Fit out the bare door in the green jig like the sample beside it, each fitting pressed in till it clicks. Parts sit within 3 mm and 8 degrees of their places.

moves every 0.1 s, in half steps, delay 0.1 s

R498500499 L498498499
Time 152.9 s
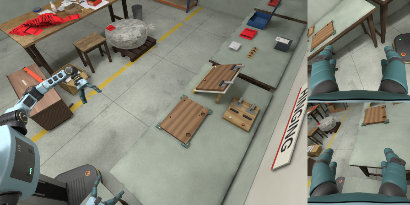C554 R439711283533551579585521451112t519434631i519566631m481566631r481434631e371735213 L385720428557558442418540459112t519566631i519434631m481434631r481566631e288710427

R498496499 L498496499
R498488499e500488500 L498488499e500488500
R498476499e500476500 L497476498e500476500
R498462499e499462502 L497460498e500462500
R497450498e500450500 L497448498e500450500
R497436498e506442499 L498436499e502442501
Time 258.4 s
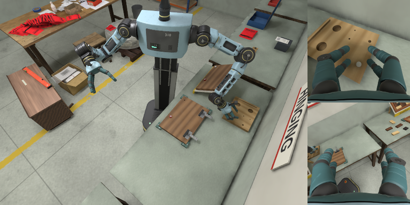C554 R426662401548551429412521457112t519434631i519566631m481566631r481434631e406686496 L635748400574564482476500403040t519528631i519472631m481472631r481529632e631659449

hold
hold
hold
L497498501
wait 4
L499504502t500495500i500505500m500505500r500494500
L499510502
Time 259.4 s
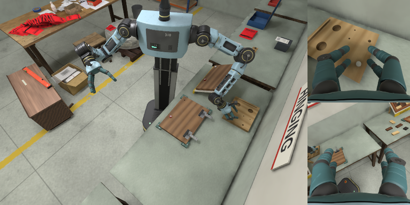C554 R426662401548551429412521457112t519434631i519566631m481566631r481434631e406686496 L634748400574564482476500403040t519528631i519472631m481472631r481529632e631659449

L498520503t500495500i500505500m500505500r500494500
L498528503t500495500i500506500m500505500r500494500
L499528502t500495500i500505500m500505500r500494500
L499522502t500495500i500505500m500505500r500494500
Lt500495500i500506500m500505500r500494500
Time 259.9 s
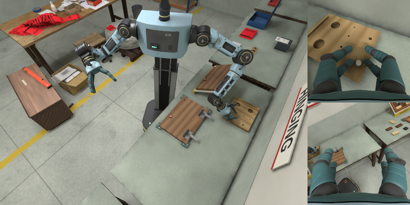C554 R426662401548551429412521457112t519434631i519566631m481566631r481434631e406686496 L634752400574564482476500403025t519520631i519479631m481479631r481520632e630662449

Lt500495500i500505500m500505500r500494500
Lt500495500i500505500m500505500r500494500
Lt500495500i500506500m500505500r500494500
Lt500495500i500505500m500501500r500498499
Lt500495500i500506500
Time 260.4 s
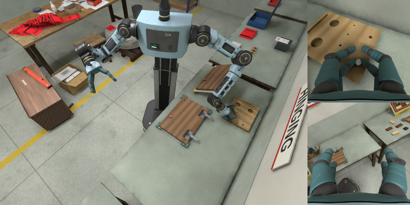C554 R426662401548551429412521457112t519434631i519566631m481566631r481434631e406686496 L634753400574564482476500403010t519513631i519486631m481485632r481514632e629663450

Lt500495500i500506500r500499499
Lt500495500i500506500
Lt500499500i500502499m500504499r500496499
Lt500496497i500507496m500510496r500490496
Lt500492495i500514492m500517493r500483493
L499498502t500490494i500516491m500520491r500481491
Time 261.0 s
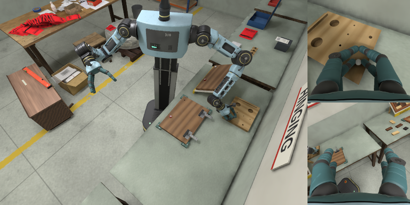C554 R426662401548551429412521457112t519434631i519566631m481566631r481434631e406686496 L634754400574564482476500403000t519506630i519494630m481486631r481513631e629663450

L499494502t500497499i500506497m500509497r500491497
L499482502t500499500i500502499m500505498r500495498
L502470501t500501500i500501499
L498458503498502499500i500501499
L493450503m500506498
